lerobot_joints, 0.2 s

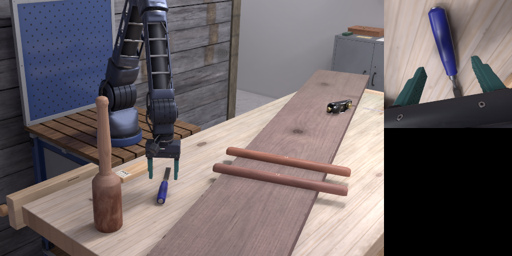R joints 9 23 -20 123 13 36 14, 650 -327 67, 0 0 -100, -79 -62 0, 72. Camera 1632 -1336 777, -61 71 -36, 76 65 2
{"j1.pos": 9.1, "j2.pos": 23.3, "j3.pos": -19.6, "j4.pos": 123.0, "j5.pos": 13.0, "j6.pos": 35.8, "j7.pos": 14.0, "grip.pos": 65}

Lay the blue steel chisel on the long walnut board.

{"j1.pos": 11.6, "j2.pos": 27.8, "j3.pos": -17.7, "j4.pos": 122.0, "j5.pos": 15.4, "j6.pos": 32.4, "j7.pos": 11.5, "grip.pos": 65}
